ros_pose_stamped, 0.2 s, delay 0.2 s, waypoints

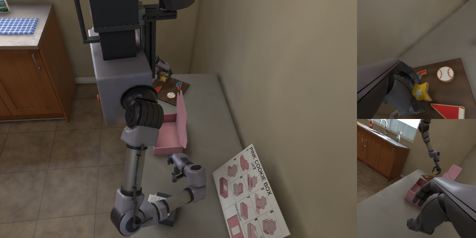R 170 -191 176, -20 21 -96, 3 98 21, 36, tips 15 21 124, 23 73 125, 5 73 125, -11 40 66, -27 38 59. L 327 515 107, 0 1 -100, -98 18 0, 37, tips 15 -19 124, 23 -73 125, 5 -71 125, -12 -42 59, -27 -39 54. Base. Camera -68 -754 1252, 25 60 -76, 95 -30 8
right_pose: {position: {x: 0.1705, y: -0.1906, z: 0.1761}, orientation: {x: -0.006, y: -0.989, z: -0.105, w: 0.104}}
right_gripper: {position: 0.0365}
right_thumb: {thumb_x: 0.0146, thumb_y: 0.0213, thumb_z: 0.1244}
right_index: {index_x: 0.0228, index_y: 0.0727, index_z: 0.1251}
right_middle: {middle_x: 0.0050, middle_y: 0.0729, middle_z: 0.1249}
right_ring: {ring_x: -0.0113, ring_y: 0.0401, ring_z: 0.0659}
right_little: {little_x: -0.0271, little_y: 0.0378, little_z: 0.0593}
left_pose: {position: {x: 0.3275, y: 0.5150, z: 0.1075}, orientation: {x: -0.642, y: 0.767, z: 0.004, w: 0.003}}
left_gripper: {position: 0.0374}
left_thumb: {thumb_x: 0.0148, thumb_y: -0.0192, thumb_z: 0.1243}
left_index: {index_x: 0.0228, index_y: -0.0727, index_z: 0.1252}
left_middle: {middle_x: 0.0050, middle_y: -0.0707, middle_z: 0.1252}
left_ring: {ring_x: -0.0116, ring_y: -0.0419, ring_z: 0.0594}
left_little: {little_x: -0.0274, little_y: -0.0386, little_z: 0.0539}
base: {forward: 0.0000, left: 0.0000, turn_left: 0.000}

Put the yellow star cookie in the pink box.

right_pose: {position: {x: 0.1713, y: -0.1912, z: 0.1757}, orientation: {x: -0.011, y: -0.990, z: -0.103, w: 0.099}}
right_gripper: {position: 0.0370}
right_thumb: {thumb_x: 0.0147, thumb_y: 0.0209, thumb_z: 0.1244}
right_index: {index_x: 0.0227, index_y: 0.0721, index_z: 0.1255}
right_middle: {middle_x: 0.0050, middle_y: 0.0725, middle_z: 0.1254}
right_ring: {ring_x: -0.0114, ring_y: 0.0401, ring_z: 0.0659}
right_little: {little_x: -0.0274, little_y: 0.0378, little_z: 0.0594}
left_pose: {position: {x: 0.3032, y: 0.4467, z: 0.1188}, orientation: {x: -0.512, y: 0.859, z: 0.000, w: 0.002}}
left_gripper: {position: 0.0229}
left_thumb: {thumb_x: 0.0159, thumb_y: -0.0257, thumb_z: 0.1235}
left_index: {index_x: 0.0228, index_y: -0.0684, index_z: 0.1245}
left_middle: {middle_x: 0.0050, middle_y: -0.0684, middle_z: 0.1245}
left_ring: {ring_x: -0.0115, ring_y: -0.0419, ring_z: 0.0593}
left_little: {little_x: -0.0272, little_y: -0.0387, little_z: 0.0539}
base: {forward: -0.0006, left: 0.0003, turn_left: 0.001}
